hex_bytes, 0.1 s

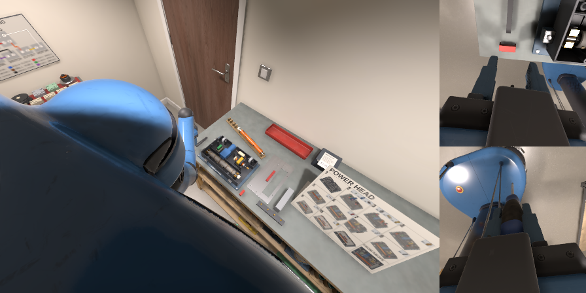R 234 931 -145, 0 100 0, 66 0 -75, 30. L -171 797 578, 0 100 0, 66 0 -75, 46. Base. Head 44 56. Camera 1728, 0 83 56, 100 0 0

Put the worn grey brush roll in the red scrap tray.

800800800800800800FFB84287A7E780E8098C882B800800800800800
